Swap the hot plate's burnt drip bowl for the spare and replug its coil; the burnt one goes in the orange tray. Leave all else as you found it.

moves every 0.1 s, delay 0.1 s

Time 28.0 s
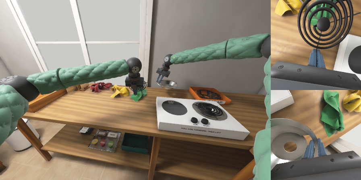C526 R552577446472595513414469540014e635494335 L499575387505595530599500484002e377537330

R504497478500519499500
R505497477500519499500
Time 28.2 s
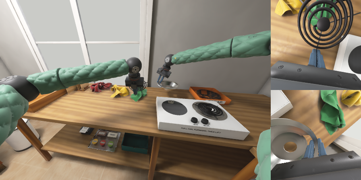C526 R553577442474595517420469552014e636491331 L498575387505595530599500484002e377537330

R506497477500519500500
R507498475500520500500
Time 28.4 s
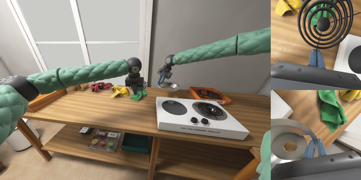C526 R554577438477595521428469562014e637487327 L498574387505595530599500484002e377537331

R508498474500520500500
R508498474499519499500
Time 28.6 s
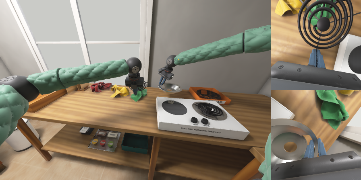C526 R555577433480595524438469572014e638482323 L498575387505595530599500484002e377537331

R509497474499519499500
R509498472500519499500
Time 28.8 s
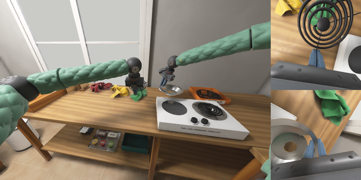C526 R557577428483595527449469580014e638478319 L498575388505595530599500484002e377537331

R510498471500519500500e499488487
R511498470499519500500e505496489
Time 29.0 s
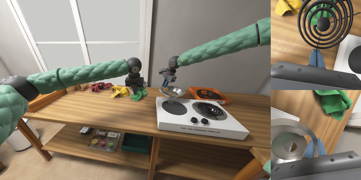C526 R559577422488595529461469587014e637472314 L498575388505595530599500484002e377537331

R512498470499520500500e504495489
R511498469500520499500e507499489
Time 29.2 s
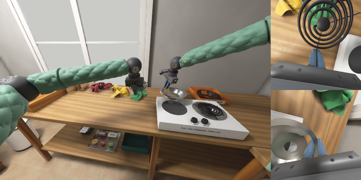C526 R562577417492595530474469591014e639471310 L499575388505595530599500484002e377537331

R510499468500520499500e506500490
R511501470499519500500e502496491
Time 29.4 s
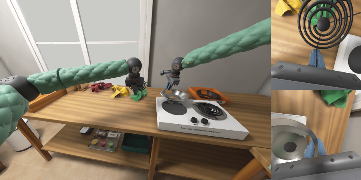C526 R564577410496595531487468594014e640469305 L499575388505595530599500484002e377537331

R510502474499518500500e502498495
R507508477500514500500e509509501
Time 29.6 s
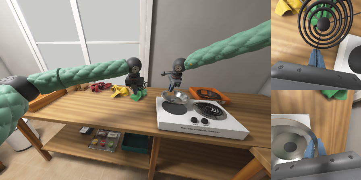C526 R566578404501595531501469595014e641468302 L498574388505595530599500484002e377537331

R504513480500508500500e508512505
R502513488500504500500e501507509
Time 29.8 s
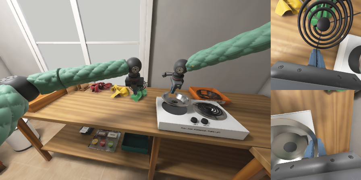C526 R568579400504595531512469594014e644469300 L498574388505595530599500484002e377537331

R500511493
R499506497499500500500
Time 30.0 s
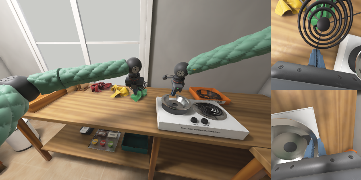C526 R569583397505595531515468594014e644470300 L498575388505595530599500484002e377537331

R499501498
hold
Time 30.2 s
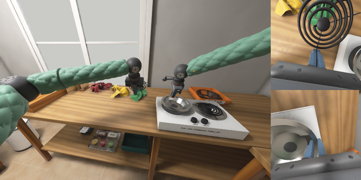C526 R569585396505595531515469594014e644470301 L498575388505595530599500484002e377537331

hold
R500505499500502500500
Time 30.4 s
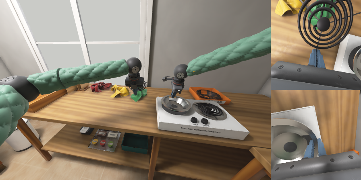C526 R569585396505595531515469594014e645471301 L498575388505595530599500484002e377537331

R501513499500505500500
R500517499
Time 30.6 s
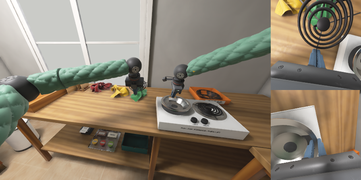C526 R569586397505595531516469594014e644471301 L498575388505595530599500484002e377537331

R499516499
R500512498
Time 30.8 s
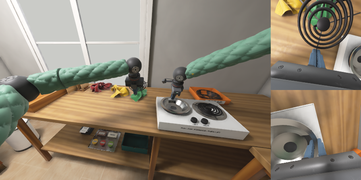C526 R569590397506595531519469593014e643471304 L498575388505595530599500484002e377537331

R500508498500500500512
R499504498
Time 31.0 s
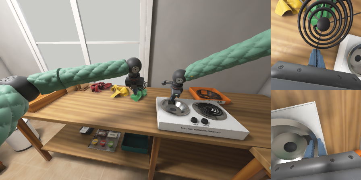C526 R569593397506595530519469593014e643472305 L498575388505595530599500484002e377537331

hold
hold
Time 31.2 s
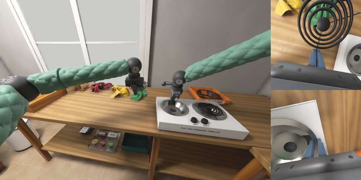C526 R569594396506595531519469593018e642472306 L498575388505595530599500484002e377537331

hold
hold
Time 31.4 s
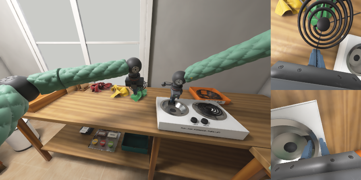C526 R569595396506595530519469593026e642472307 L498575388505595530599500484002e377537331

R501487499 L509499492500500500500
R502477499500501500474 L519500485498500500500
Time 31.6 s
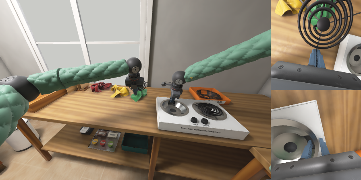C526 R569595396506595530519469593026e642472306 L498575388505595530599500484002e377537331

R504476499500503503500 L531501476496500501500
R507482498499506506500 L538501471495500501500
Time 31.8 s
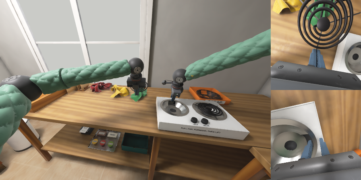C526 R570590397507595530519469593026e643471304 L503575385505596528599500484002e380537332

R511489499498510509500 L543502468495500501500
R513493500497512511500 L544502468494500500500
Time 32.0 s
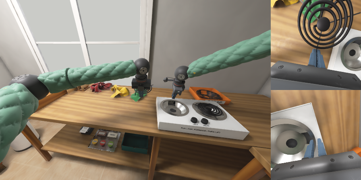C526 R571587396504595529524471592002e647473300 L510576379504597525599500485002e387537336

R514495500497513512500 L543503467494500500500e539502513
R514496499497514512500e521522491 L542503467495501501500
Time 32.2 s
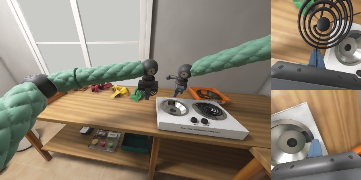C526 R574586397498596527535475590000e651477297 L520577373503598520599500485002e395537339

R514496498497514512500e520522492 L542502467495501501500
R514495499497513512500e521523492 L542501467494500500500
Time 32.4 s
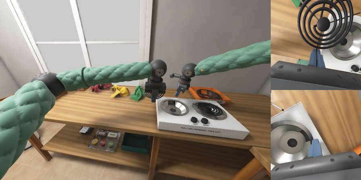C526 R577585397492596525546481587000e656481294 L529578366502599516599500484002e403536341

R513498500497513512500 L544503467494500500500
R511500500497512511500 L543503468494500501500
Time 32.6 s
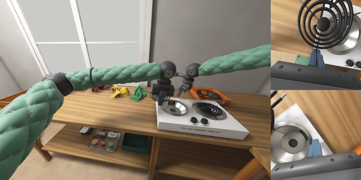C526 R580585397486596524556487582000e661485291 L538579359502599511599500484002e412537343

R508502500498510509500 L541503470495500501500
R506504499499508507500 L537504473495500500500
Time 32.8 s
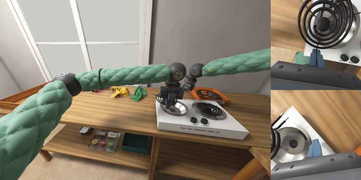C526 R582585397480595524564494577000e664490288 L547580352501600506599500484002e421538345

R505510498 L527512484497500500500
R504515498 L517519496498500500500
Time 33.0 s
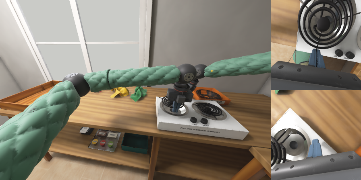C526 R583586397476594524569499573000e666493287 L555581347500600502599500484002e429539346

R502516499500500500500 L508521504
R500513499 L503517506
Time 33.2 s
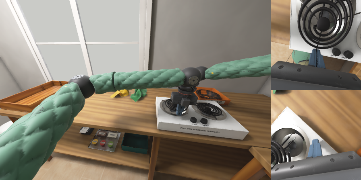C526 R584590397476594524569499572000e667494287 L559586346500600500599500484002e433542346

R500510499 L500513503
R500508498 L500509500
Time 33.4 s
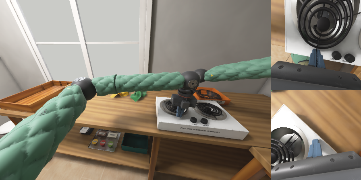C526 R585593397475594524569500572000e667495288 L560590347500600499599500484002e434545346

R500509498 L500504499e503502500
hold
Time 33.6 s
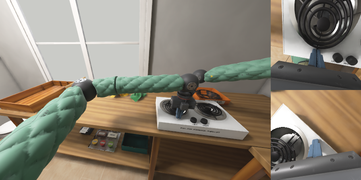C526 R585593398475594525569499572000e668496288 L560592348500600500599500484002e434546347

hold
hold
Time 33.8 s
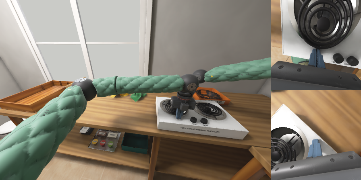C526 R585593398475594525569499572000e668496288 L560593348500600500599500484002e435545347

hold
L499498504
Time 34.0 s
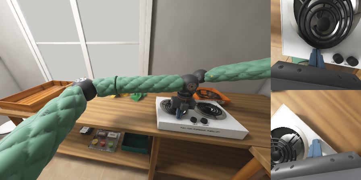C526 R585593398475594525569499572000e668496288 L560593348500600500599500484002e435545347

L499498508
L499498510
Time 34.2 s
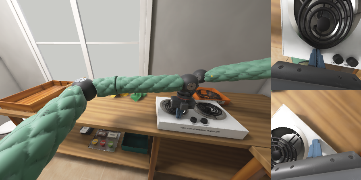C526 R585593398475594525569499572000e668496289 L560593349500600500599500484002e435545347

L500498510
L501498509
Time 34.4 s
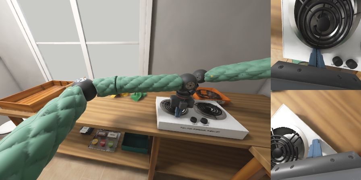C526 R585593398475594525569499572000e668496288 L560593352500600500599500484002e435546347

L501498507
L501498505501499500500
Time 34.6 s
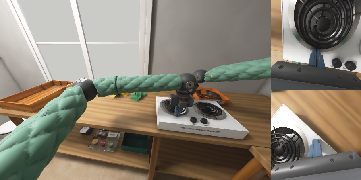C526 R585593398475594525569499572000e668496288 L561593353500600500599500484002e435546347

hold
hold
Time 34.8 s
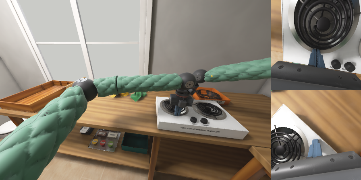C526 R585593398475594525569499572000e668496288 L561593354500600500599500484002e435546347

hold
L500497502
R499509496 L500497505
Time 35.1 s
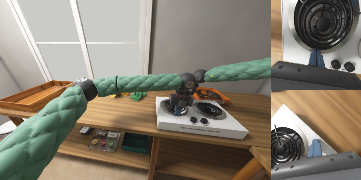C526 R585593398475594525569499572000e668496288 L561593355500600500599500484002e435546347

R499509495 L501498507
R499509494 L501499510
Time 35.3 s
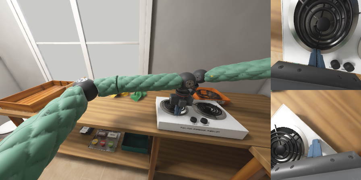C526 R585593398475593525569499572000e668496289 L561592355500600499599500484002e436546347

R499509493 L501499511
R499509493 L501499512
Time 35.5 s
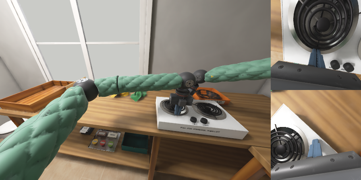C526 R585593398475593526569498572000e668496289 L561592356500600498599500484003e436546348

R499509493
R499509495 L500499510
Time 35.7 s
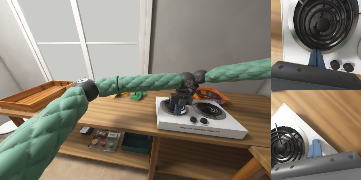C526 R585593398475593526569498572000e668496289 L562592356499600498599500484003e437546348

R499509498 L500499506
R500509501 L499499501
